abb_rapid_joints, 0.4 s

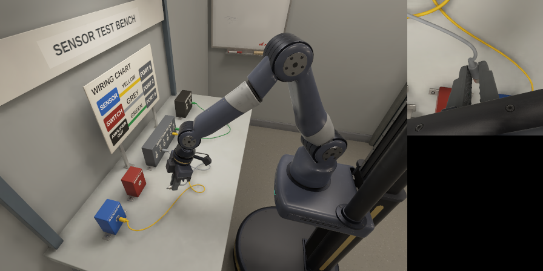R joints -22 38 88 9 36 -21, 539 218 960, 25 20 -95, -60 80 1, 13. Torso joints 535. Base. Camera 295 638 1583, 23 -73 -64, -96 -28 -2
MoveAbsJ [-22.3,38.4,87.8,8.6,35.9,-20.8], vmax, fine, tool0;
g_MoveTo 12.7;
Set_torso [535.4];
Set_base [0.0,0.0,0.0];

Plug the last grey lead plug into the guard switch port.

MoveAbsJ [-25.8,45.6,76.7,-8.2,40.0,21.4], vmax, fine, tool0;
g_MoveTo 0.3;
Set_base [-0.1,0.0,0.0];
